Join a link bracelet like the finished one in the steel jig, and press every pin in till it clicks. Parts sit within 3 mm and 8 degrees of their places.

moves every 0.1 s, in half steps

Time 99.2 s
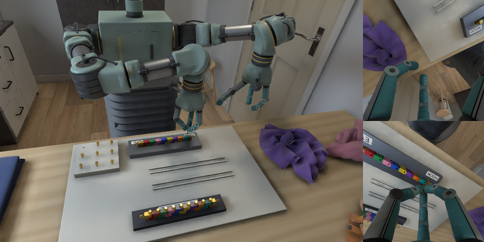C538 R511621399500600500597500523005t500490646i509505646m491505646e443572388 L563604412500600500403500476086t500611626i518490646m482490647e596557473

hold
hold
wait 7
R497502503
R496506505
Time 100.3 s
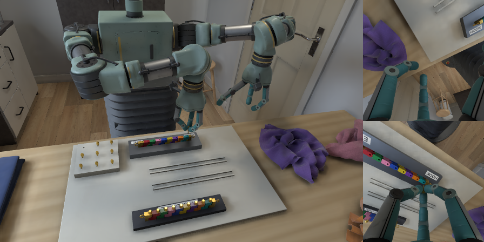C538 R511621400500600500597500523005t500490646i509505646m491505646e443572388 L563604412499600500403500476086t500611626i518490646m482490647e596557473

R496510505
R496512505
R497512503
R497512501
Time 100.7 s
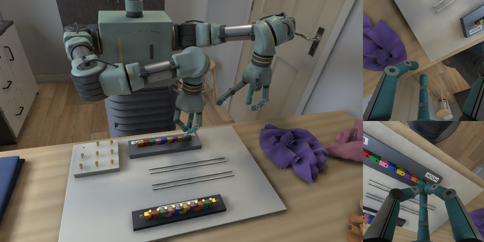C538 R511623400500600500597500523005t500490646i509505646m491505646e443574388 L563604412500600500403500476086t500611626i518490646m482490647e596557473

R497512501
R497514501
R497514501
R497514501
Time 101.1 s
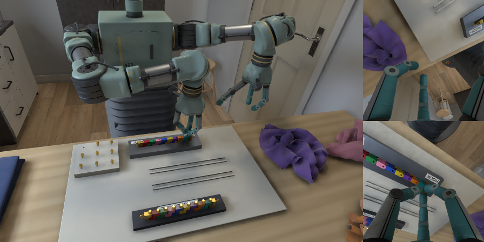C538 R511625400500600500597500523004t500490646i509505646m491505646e443576388 L563604412500600500403500476086t500611626i518490646m482490647e596557473

R497512501
hold
hold
hold
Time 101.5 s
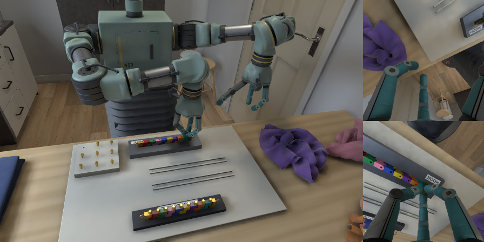C538 R511627400500600500597500523004t500490646i509505646m491505646e443577388 L563604412500600500403500476086t500611626i518490646m482490647e596557473

hold
Rt500503498i496498498m504498498
Rt500501500i499500500m501500500
Rt500499500i501501500m499501500
Rt500497500i502501500m498501500
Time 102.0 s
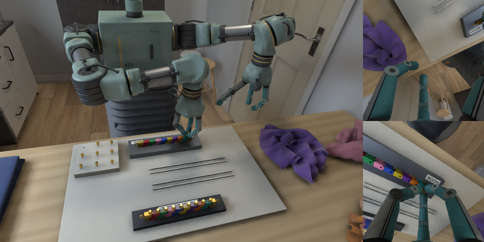C538 R511627400500600500597500523007t500489646i510506646m490506646e442577388 L563604412500600500403500476086t500611626i518490646m482490647e596557473

Rt500496500i503502500m497502500
Rt500496500i503502500m496502500
Rt500497500i503501500
Rt500498500i502501500
R492490499t500498500i502501500
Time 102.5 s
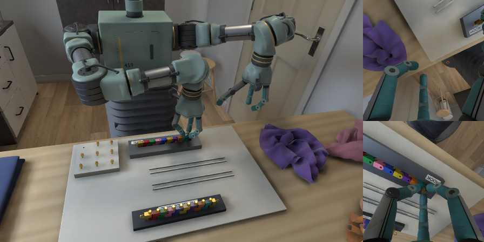C538 R511627400500600500597500523016t500484646i514508646m486508646e442577388 L563604412500600500403500476086t500611626i518490646m482490647e596557473

R478472496
R455460490
R416464479
R385480472
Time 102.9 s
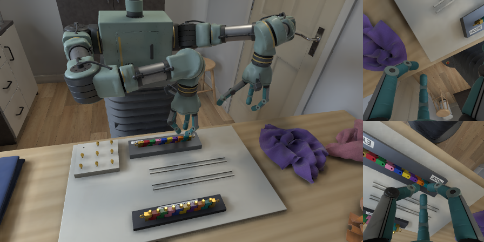C538 R506623398500600500597500523018t500483646i515509646m486508646e437574386 L563604412499600500403499476086t500611626i518490646m482490647e596557473

R364490464
R356496461
R355498461500498500500
R354498463
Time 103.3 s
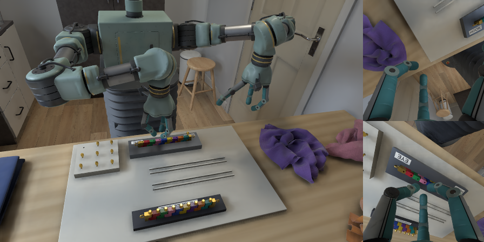C538 R485622392500600500597500523018t500483646i515509646m486508646e416574381 L562604412499600500403500476086t500611626i518490646m482490647e596557473

R354498463
R354498463e354504507
R352500462e357504517
R352500462e358506526
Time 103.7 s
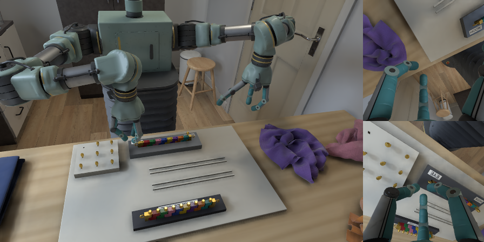C538 R462622386501600500597499524018t500483646i515509646m486508646e392575381 L563604412499600500403499476086t500611626i518490646m482490647e596557473

R352500462e356500536
R356500463
R361500465
R377504469
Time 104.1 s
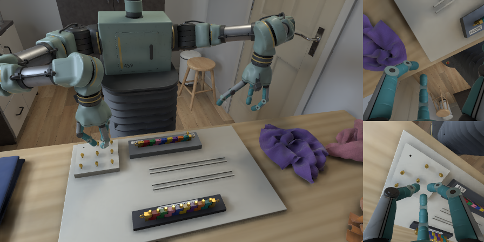C538 R439623379501600500597499524018t500483646i515509646m486508646e370574387 L562604412499600500403500476086t500611626i518490646m482490647e596557473

R410516477
R445524488
R474524495m499501500
hold
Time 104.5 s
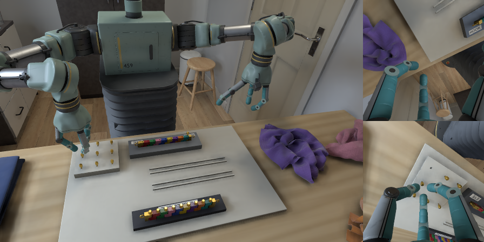C538 R428626376500600500597500524018t500483646i515509646m485508646e360576392 L562604412500600500403500476086t500611626i518490646m482490647e596557473

R496506500
hold
hold
hold
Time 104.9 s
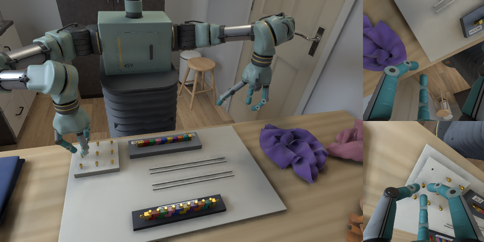C538 R427627376500600500597500524019t500483646i515509646m485509646e359576393 L562604412500600500403500476086t500611626i518490646m482490647e596557473

R497512501
R497524501
R497532503
R497526503
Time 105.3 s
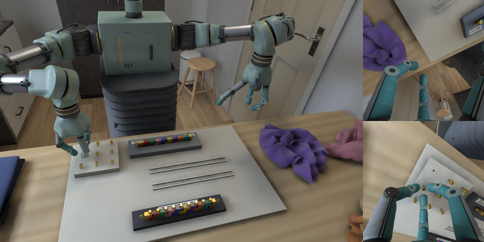C538 R427630376500600500597500524019t500483646i515509646m485509646e359578393 L562604412500600500403500476086t500611626i518490646m482490647e596557473

R497518503
hold
hold
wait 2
Rt500504500i496498500m504498500
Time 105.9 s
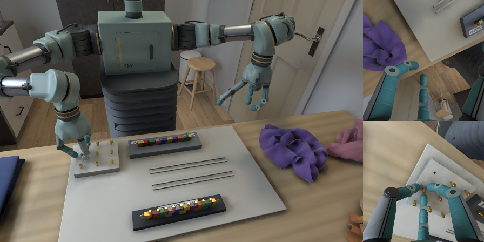C538 R427632376500600500597500524019t500483646i515509646m485509646e359580393 L562604412500600500403500476086t500611626i518490646m482490647e596557473

hold
Rt500504500m504498500
Rt500504500i496498500m504497500
Rt500504500i496498500m504497500
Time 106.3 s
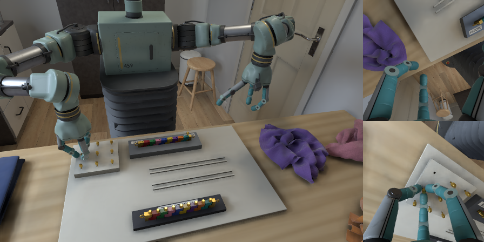C538 R427632376500600500597500524009t500488646i511506646m489507646e359580393 L562604412500600500403500476086t500611626i518490646m482490647e596557473

Rt500504500i496498500m504497500
Rt500501500i499499499m502499499
Rt500503498i495497496m506497496
R499498502t500506496i492495494m509495494
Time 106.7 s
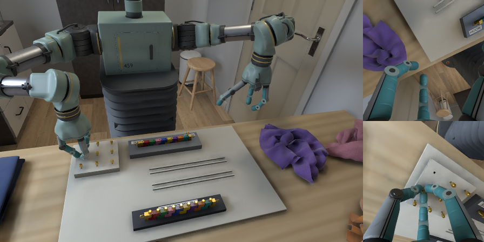C538 R427632376500600500597500524006t500489647i510506646m491505647e359580393 L562604412500600500403500476086t500611626i518490646m482490647e596557473

Ri492496496m508496496
Rt500505497m507496496
hold
R499482502
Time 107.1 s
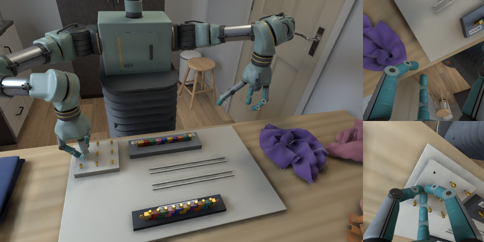C538 R427632376500600500597500524005t500490646i509505646m491505646e359580393 L562604412500600500403500476086t500611626i518490646m482490647e596557473

R501454503
R522434508
R559428518
R596444527
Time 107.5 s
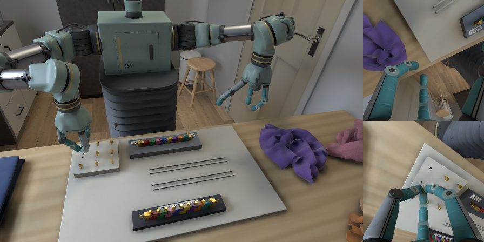C538 R430625377500600500597500524005t500490646i509505646m491505646e362575391 L562604412500600500403500476086t500611626i518490646m482490647e596557473

R622464535
R635482540
R638492541
R640496542
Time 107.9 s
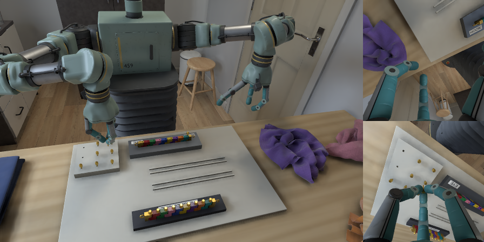C538 R450620382500600500597500524005t500490646i509505646m491505646e381573384 L563604412500600500403500476086t500611626i518490646m482490647e596557473

R640498542
R640498542
R640498542
R640498542
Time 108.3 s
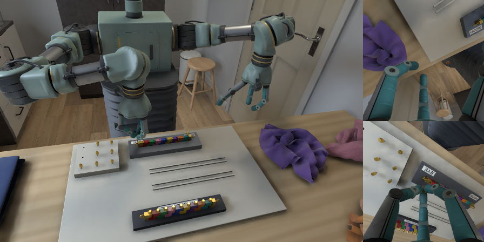C538 R472620388500600500597500524005t500490646i509505646m491505646e404573380 L563604412500600500403500476086t500611626i518490646m482490647e596557473

R640498542
R637498540498500499500
R629498537
R611498533
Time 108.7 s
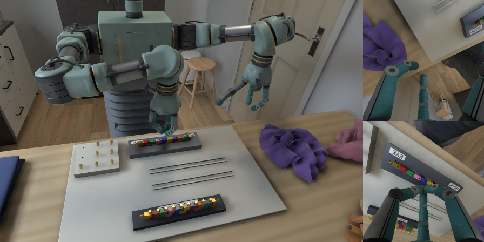C538 R494620394499600500597501524005t500490646i509505646m491505646e426572383 L563604412500600500403500476086t500611626i518490646m482490647e596557473

R586498528
R557498519
R530500511
R513500505
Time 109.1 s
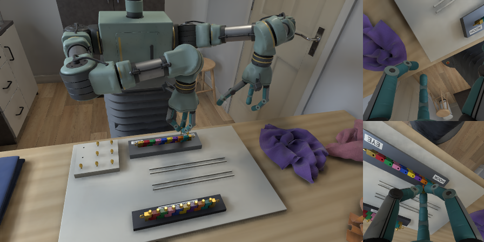C538 R506621398499600500597501524005t500490646i509505646m491505646e438572386 L563604412500600500403500476086t500611626i518490646m482490647e596557473

hold
hold
hold
hold
R499500504
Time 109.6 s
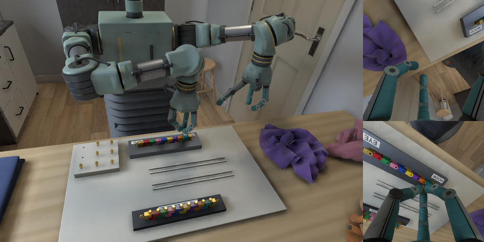C538 R507621398500600500597500524005t500490646i509505646m491505646e438572387 L563604412500600500403500476086t500611626i518490646m482490647e596557473

R498504506
R497508507
R497510507
R498512506
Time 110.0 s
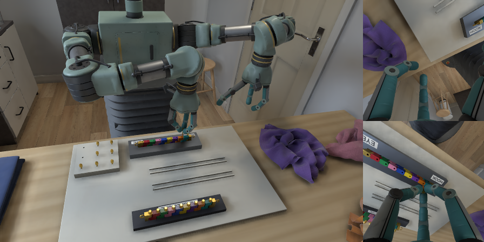C538 R507622399500600500597500524005t500490646i509505646m491505646e438573387 L563604412500600500403500476086t500611626i518490646m482490647e596557473

R497512503i493495496
R497512501
R497512501
R497512501
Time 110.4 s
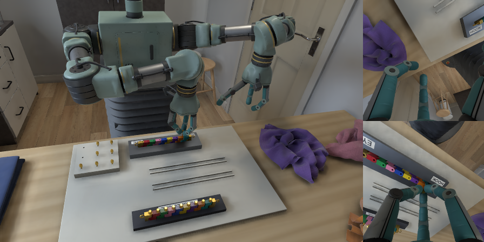C538 R507625399500600500597500524005t500490646i509505646m491505646e438575387 L563604412500600500403500476086t500611626i518490646m482490647e596557473

R497514501
R497514501
R497512501
hold
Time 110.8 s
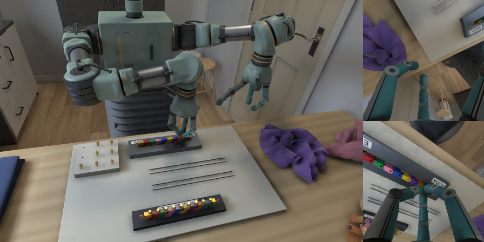C538 R507627399500600500597500524004t500490645i509505646m491505646e438576387 L563604412500600500403500476086t500611626i518490646m482490647e596557473

hold
R498500499
hold
hold
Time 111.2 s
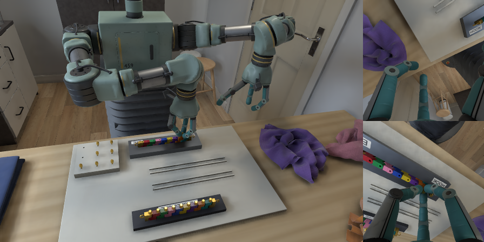C538 R507627399500600500597500524004t500490645i509505646m491505646e438577386 L563604412499600500403500476086t500611626i518490646m482490647e596557473

Rt500504498i493497496
Rt500502499i497498498m503498498
Rt500499500i501500500m499500500
Rt500499500i502501500m499501500
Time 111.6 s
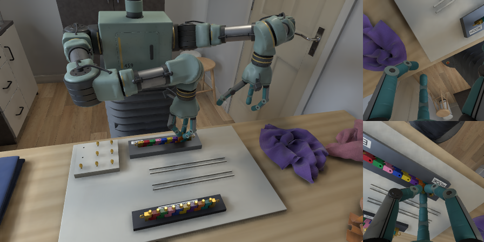C538 R507627399500600500597500524007t500488646i510505646m490505646e438577386 L563604412500600500403500476086t500611626i518490646m482490647e596557473

Rt500497500i502501500m498502500
Rt500496500i503502500m497502500
hold
Ri503502500m497502500
Rt500498500
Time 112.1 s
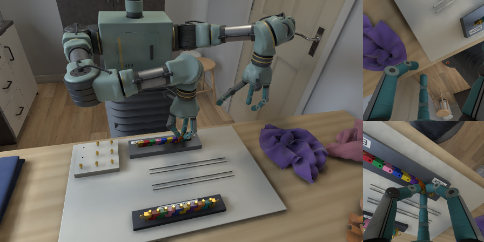C538 R507627399500600500597500524014t500484646i513507646m487508646e438577386 L563604412500600500403500476086t500611626i518490646m482490647e596557473

R490484498t500499501i502502501
R477466493t500499501m499501501
R448458480
R414468468m499500500
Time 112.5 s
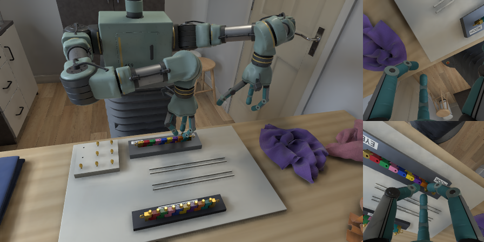C538 R504624397500600499597500524018t500483647i515509647m485509647e436574386 L563604412499600500403499476086t500611626i518490646m482490647e596557473

R385484455
R370494447
R365498445
R365498445e364506488
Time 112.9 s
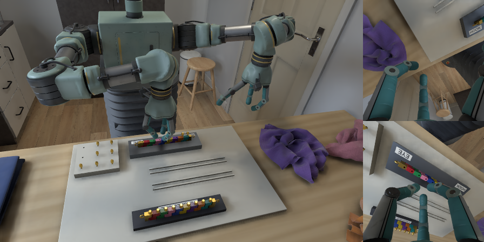C538 R486622389500600499597500524018t500483647i515509647m485509646e417573381 L562604412500600500403500476086t500611626i518490646m482490647e596557473

R364498447e367508495
R364498447e366506503
R362498446e365500512
R363500445
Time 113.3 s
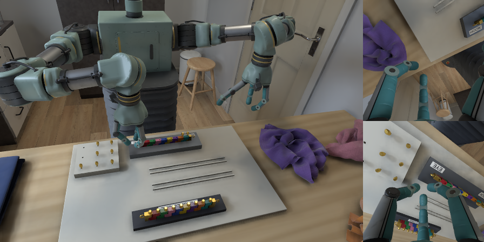C538 R465622381500600500597500524018t500483647i515509647m485509646e395574381 L563604412499600500403500476086t500611626i518490646m482490647e596557473

R365498445
R365498445
R368500447
R373502451
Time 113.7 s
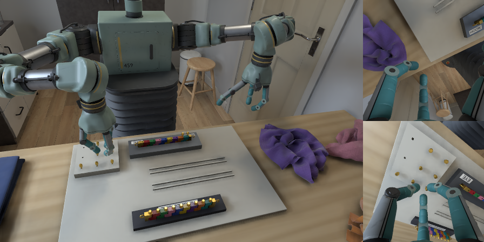C538 R444623372500600500597500524018t500483647i515509647m485509646e376573385 L562604412499600500403500476086t500611626i518490646m482490647e596557473

R396510459
R427520473
R459524485500500500500
R481520493
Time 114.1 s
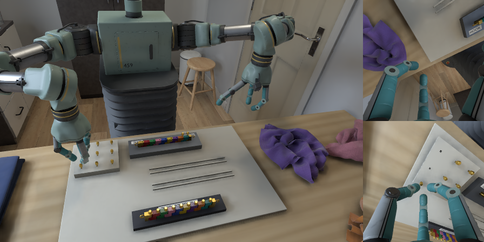C538 R430625366500600500597500524018t500483647i515509647m485509646e365574390 L562604412500600500403500476086t500611626i518490646m482490647e596557473

hold
hold
hold
R499500504
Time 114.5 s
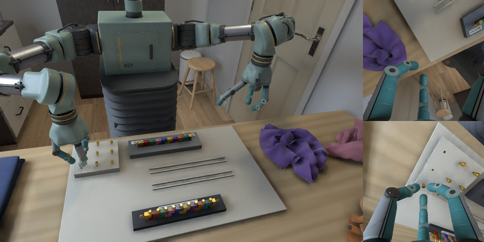C538 R430627365500600500597500524018t500483647i515509647m485509646e364575390 L562604412500600500403500476086t500611626i518490646m482490647e596557473

R497512503
R497524501
R497530501
R497528501
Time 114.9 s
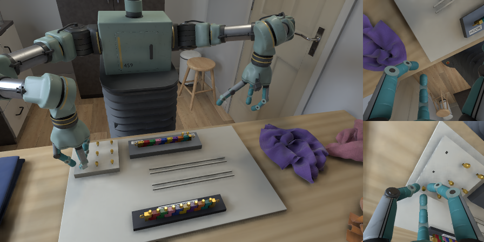C538 R429630365500600500597500524018t500483647i515509647m485509646e364577390 L562604412500600500403500476086t500611626i518490646m482490647e596557473

hold
hold
hold
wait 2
Rt500505500i495497500m504498500
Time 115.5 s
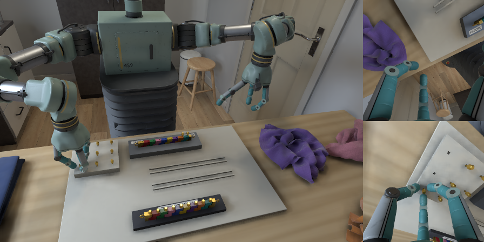C538 R429632365500600500597500524018t500483647i515509647m485509646e363578390 L562604412500600500403500476086t500611626i518490646m482490647e596557473

hold
Rt500505500i495497500m504498500
Rt500505500i495497500m504498500
Rt500505500i495497500m504498500
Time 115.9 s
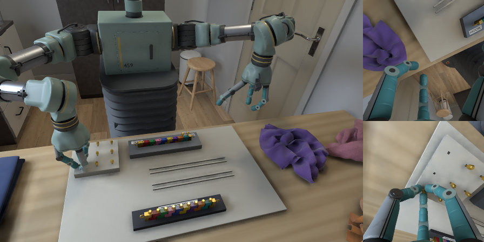C538 R429632365500600500597500524007t500489647i510506647m489506647e363578390 L562604412500600500403500476086t500611626i518490646m482490647e596557473

Rt500505500i499499499m501500500
Rt500503498i495497497m504498498
Rt500506496i491495494m509495495
Ri490494494m509494494
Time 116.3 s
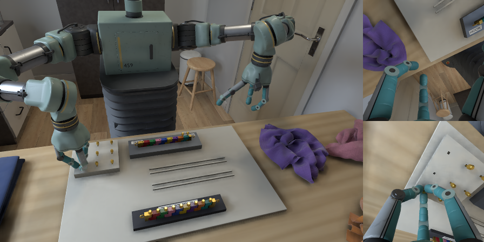C538 R429632365500600500597500524005t500491647i509505647m490506647e363578390 L562604412500600500403500476086t500611626i518490646m482490647e596557473

hold
R499484502i491495495
R499456502i491496495m508496496
R517436511
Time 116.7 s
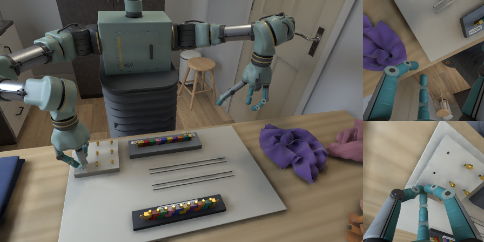C538 R429630365500600500597500524004t500491647i509505647m490506646e364577390 L562604412500600500403500476086t500611626i518490646m482490647e596557473

R550428525
R585442540
R612462550
R625480555
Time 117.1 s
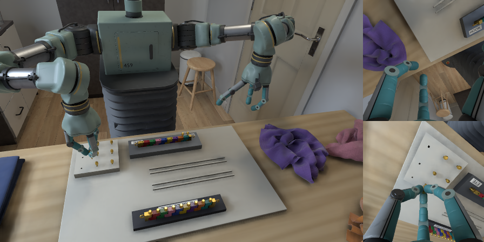C538 R440621370500600500597500524004t500491646i509505647m490506646e372572387 L562604412500600500403500476086t500611626i518490646m482490647e596557473

R628490556
R630496559
R630498559
R630498559
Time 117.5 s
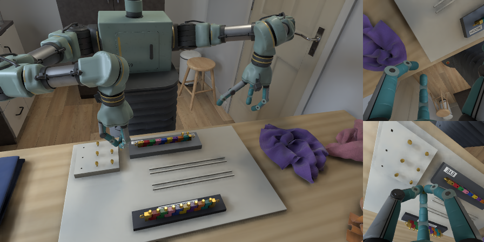C538 R460620379500600500597500524004t500491646i509505647m490506646e391572382 L563604412500600500403500476086t500611626i518490646m482490647e596557473

R630498559
R630498559
R630498559
R626498558
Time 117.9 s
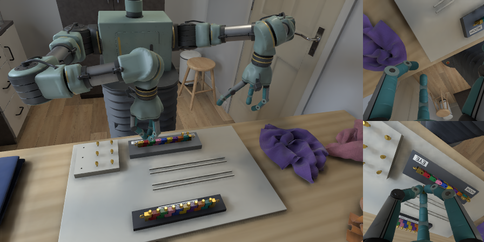C538 R481620388500600500597500524004t500491646i508505647m490506646e412572381 L563604412500600500403500476086t500611626i518490646m482490647e596557473

R618498555
R600498546
R576498537
R550498525
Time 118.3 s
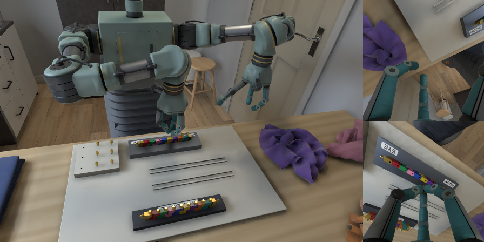C538 R498620395500600500597500524004t500491646i508505647m490506646e430572384 L563604412499600500403500476086t500611626i518490646m482490647e596557473

R529500515
hold
hold
hold
